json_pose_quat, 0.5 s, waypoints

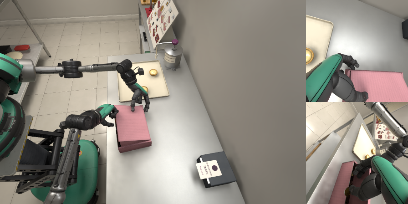R 490 14 93, 38 -5 -92, 15 99 1, 26, tips 15 27 124, 23 68 125, 7 67 125, -10 40 66, -22 39 60. L 622 69 75, -21 -79 -58, -77 -24 60, 68, tips 16 -5 124, 24 -88 125, 7 -89 125, -10 -40 66, -21 -39 59. Base. Camera 602 -353 740, 12 56 -82, 99 -16 3
{"right": {"position": [0.490, 0.014, 0.093], "rotation": [0.197, 0.077, 0.977, -0.011], "gripper": 0.026, "thumb": [0.015, 0.027, 0.124], "index": [0.023, 0.068, 0.125], "middle": [0.007, 0.067, 0.125], "ring": [-0.010, 0.040, 0.066], "little": [-0.022, 0.039, 0.060]}, "left": {"position": [0.622, 0.069, 0.075], "rotation": [0.445, 0.778, -0.429, 0.111], "gripper": 0.068, "thumb": [0.016, -0.005, 0.124], "index": [0.024, -0.088, 0.125], "middle": [0.007, -0.089, 0.125], "ring": [-0.010, -0.040, 0.066], "little": [-0.021, -0.039, 0.059]}, "base": [0.000, 0.000, 0.000]}

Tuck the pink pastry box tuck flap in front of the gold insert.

{"right": {"position": [0.466, 0.004, 0.095], "rotation": [0.196, 0.078, 0.977, -0.012], "gripper": 0.027, "thumb": [0.015, 0.026, 0.124], "index": [0.024, 0.067, 0.125], "middle": [0.007, 0.070, 0.127], "little": [-0.021, 0.039, 0.059]}, "left": {"position": [0.616, 0.068, 0.070], "rotation": [0.417, 0.770, -0.457, 0.158], "gripper": 0.067, "thumb": [0.014, -0.005, 0.124], "middle": [0.007, -0.087, 0.125], "little": [-0.021, -0.039, 0.060]}}
